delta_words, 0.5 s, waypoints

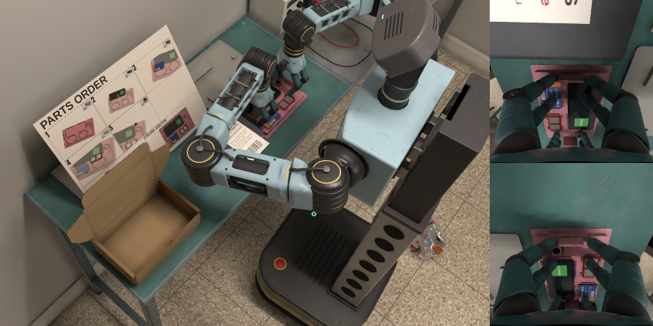R 198 1211 1003, -3 100 -4, 78 0 -62, 44, tips 19 -30 131, 19 30 131, -19 31 131, -19 -31 131. L 108 1211 890, 3 100 4, -79 0 62, 45, tips 19 31 131, 19 -31 131, -19 -31 131, -19 31 131. Base. Camera 1247, 5 86 51, 100 -6 0

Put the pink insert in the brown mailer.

R right 0 close 26t500506500i500493500m500492500r500507500 L right 0 close 27t500487498i500516497m500516497r500483497 B500500500
